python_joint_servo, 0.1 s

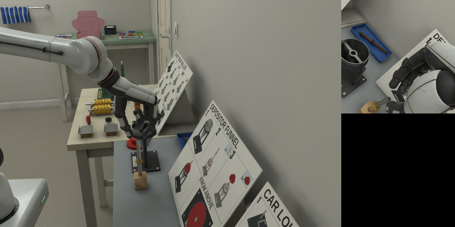R joints 2 -15 116 8 56 -54, 527 65 205, 0 1 -100, 90 44 0, 23, tips 21 44 176, 33 89 178, 9 89 178, -14 57 94, -31 56 84. Torso joints 384. Base. Camera 607 -901 675, 2 92 -40, 100 -3 -2
arm.servo_j([0.042, -0.260, 2.025, 0.147, 0.976, -0.946])
arm.gripper.move(0.023)
arm.move_thumb(0.021, 0.044, 0.176)
arm.move_index(0.033, 0.089, 0.178)
arm.move_middle(0.009, 0.089, 0.178)
arm.move_ring(-0.014, 0.057, 0.094)
arm.move_little(-0.031, 0.056, 0.084)
torso.move(0.384)
base.move(0.000, 0.000, 0.000)

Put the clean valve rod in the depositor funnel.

arm.servo_j([0.044, -0.254, 2.057, 0.175, 0.935, -0.957])
arm.gripper.move(0.017)
arm.move_thumb(0.021, 0.048, 0.176)
arm.move_index(0.033, 0.085, 0.178)
arm.move_middle(0.009, 0.084, 0.178)
arm.move_ring(-0.014, 0.057, 0.093)
